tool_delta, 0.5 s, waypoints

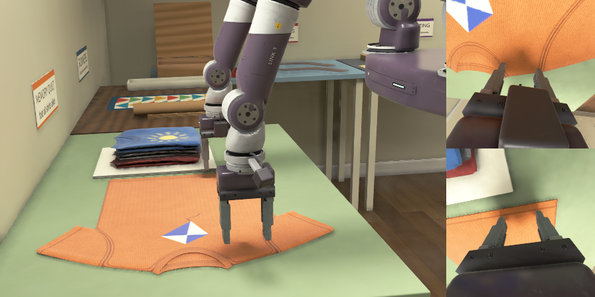R -18 417 1326, 1 100 0, 99 -1 12, 62. L 29 416 905, 1 100 0, 99 -1 12, 62. Base. Camera 456, -1 27 96, 100 3 0

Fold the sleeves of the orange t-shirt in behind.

R502500522 L501500512 B500500500
